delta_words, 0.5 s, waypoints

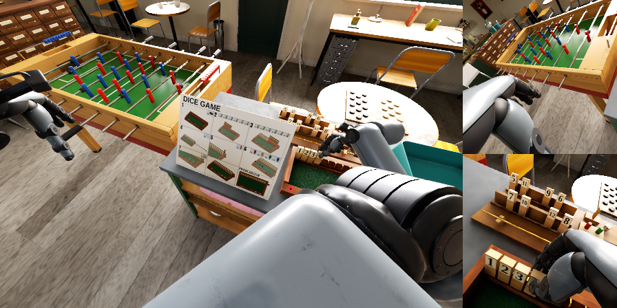R 368 544 399, -41 90 -13, 34 28 90, 9, tips 17 34 123, 25 60 124, 6 58 125, -14 43 56. L -363 270 244, 0 100 0, 56 0 -83, 96, tips 17 13 122, 29 -106 123, 6 -107 125, -18 -107 121. Base. Head -34 54. Camera 624, 0 81 59, 100 0 0

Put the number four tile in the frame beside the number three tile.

R down 4 near 1 tipaway 0 close 9t500502500i500499500m500499499r500500500 L right 0 B500500500
